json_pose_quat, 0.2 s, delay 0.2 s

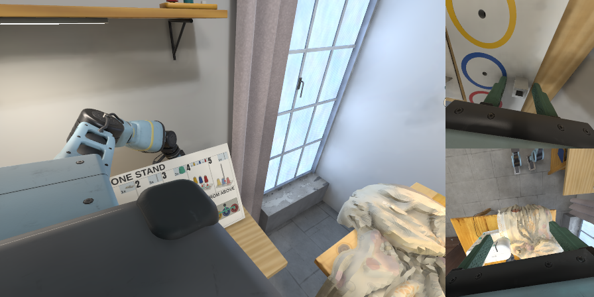R 402 -159 498, 0 0 -100, 0 100 0, 110. L 355 722 37, 24 -3 -97, 12 99 0, 50. Base. Head 53 34. Camera 97 70 637, 50 66 -56, 80 -61 0
{"right": {"position": [0.402, -0.159, 0.498], "rotation": [0.001, 0.000, 1.000, 0.002], "gripper": 0.110}, "left": {"position": [0.355, 0.722, 0.037], "rotation": [0.123, 0.062, 0.991, -0.008], "gripper": 0.050}, "base": [0.000, 0.000, 0.000], "head": [0.919, 0.600]}

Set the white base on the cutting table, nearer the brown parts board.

{"left": {"gripper": 0.010}}
